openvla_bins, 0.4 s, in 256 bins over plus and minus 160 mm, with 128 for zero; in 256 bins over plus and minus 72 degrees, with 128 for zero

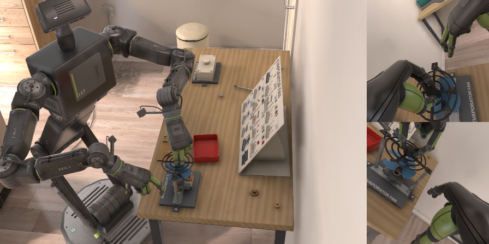R -132 235 1598, 16 75 64, 98 -7 -16, 96, tips 15 -12 123, 23 106 124, 6 106 125, -10 40 66, -22 39 60. L -21 128 1647, 7 76 64, -30 -60 75, 18, tips 15 -30 124, 24 -64 126, 7 -63 125, -10 -42 56, -22 -42 51. Base. Camera 2193, -7 -75 -65

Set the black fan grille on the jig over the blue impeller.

128 128 128 128 128 128 255 128 128 128 128 128 128 128 128 128 128 128 128 128 128 128 129 131 130 128 128 128 9 128 128 128 128 128 128 128 128 128 128 128 128 128 128 128 128 128 128
